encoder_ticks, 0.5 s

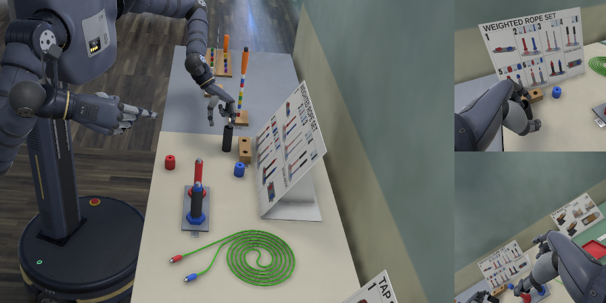R joints 10 49 40 113 -84 81 -131, 456 -378 452, 25 89 -39, 97 -25 5, 71, tips 15 -12 123, 15 105 124, 6 43 74, -10 41 66, -22 39 60. L joints 58 58 -90 123 15 -57 118, 493 152 121, 17 -46 -87, -94 -34 -1, 31, tips 15 -15 124, 15 -79 126, 6 -43 74, -10 -40 66, -21 -40 59. Torso joints 723. Base. Camera 930 -1209 1024, -23 78 -58, 93 34 9
2164,2607,2504,3331,1087,2966,559,71,15,-12,123,15,105,124,6,43,74,-10,41,66,-22,39,60,2710,2704,1021,3451,2215,1402,3386,31,15,-15,124,15,-79,126,6,-43,74,-10,-40,66,-21,-40,59,723,0,0,2048

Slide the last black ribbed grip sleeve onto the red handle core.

2164,2608,2504,3331,1086,2966,560,71,15,-12,123,15,105,124,6,43,74,-10,41,66,-21,39,60,2727,2762,1034,3453,2263,1445,3348,32,15,-15,124,15,-79,126,6,-43,74,-10,-40,66,-21,-40,60,723,0,0,2048
